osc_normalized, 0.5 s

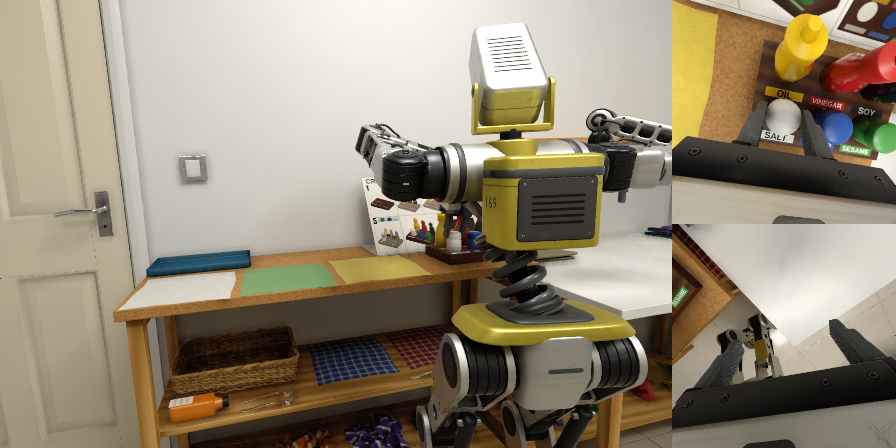R 260 -360 193, 0 0 -100, -26 -97 0, 110. L 398 -11 89, 36 7 -93, 20 -98 0, 42. Base. Camera -730 395 301, 99 -3 -15, -4 -100 -4

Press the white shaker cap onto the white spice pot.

[0.000, 0.000, 0.000, 0.000, 0.000, 0.000, -1.00, 0.001, 0.001, -0.020, 0.000, 0.000, 0.000, 0.06, 0.000, 0.000, 0.000]
